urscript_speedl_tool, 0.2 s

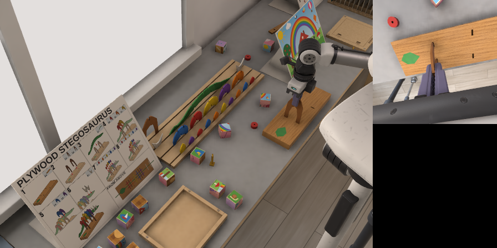R 373 1108 1066, 0 100 -1, 62 1 78, 4. Base. Camera 1232, -1 75 66, 100 1 0

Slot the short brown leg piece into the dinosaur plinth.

speedl(in_tool([0.002, 0.011, 0.004, 0.00, 0.00, 0.00]), a=5)
rq_move(255)
set_base([0.000, 0.000, 0.00])
